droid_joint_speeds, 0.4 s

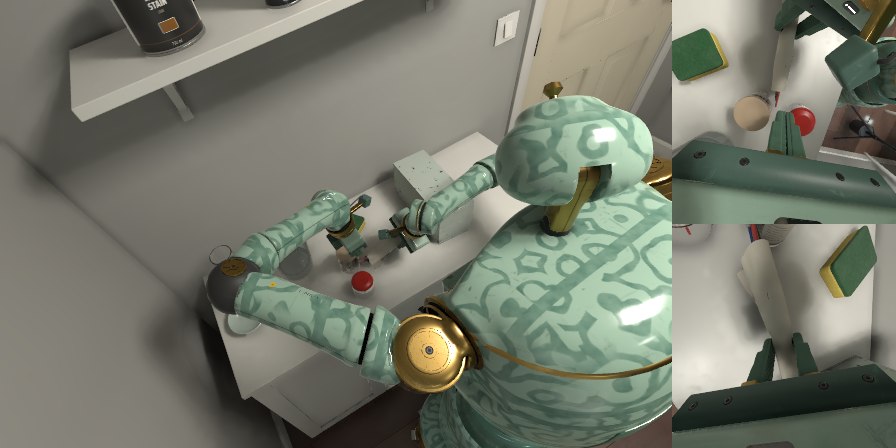R joints 72 15 -91 108 69 -106 38, 459 13 47, 46 8 -88, 89 -4 46, 26. L joints 115 41 -118 113 119 -70 -8, 449 150 132, 0 -18 -98, -100 6 -1, 0. Torso joints 301. Base. Camera -72 360 936, 61 -20 -77, -52 -84 -19

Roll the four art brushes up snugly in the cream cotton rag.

[0.00, 0.00, 0.00, 0.00, 0.00, 0.00, 0.00, 0.78, 0.00, 0.00, 0.00, 0.00, 0.00, 0.00, 0.00, 0.95, 0.000, 0.000, 0.000, 0.000]
